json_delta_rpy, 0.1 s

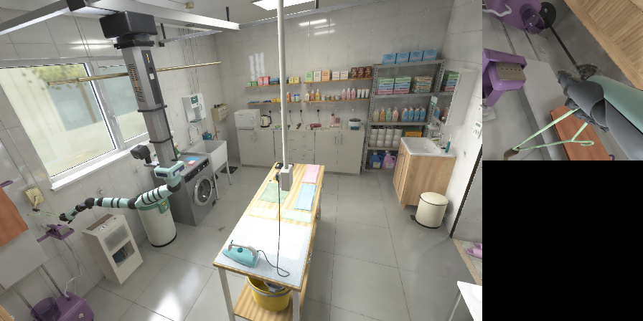R 771 462 1133, 98 20 4, -14 82 -56, 0, tips 59 98 79, 23 56 72, 5 53 76, -12 52 75, -29 49 70. Base. Camera -1204 1158 2083, 41 -82 -41, -91 -40 -11

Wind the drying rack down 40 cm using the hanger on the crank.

{"arm": {"position": {"x": -2.4, "y": 4.2, "z": 1.1}, "rotation": {"roll": -0.2, "pitch": 0.2, "yaw": 0.1}}}
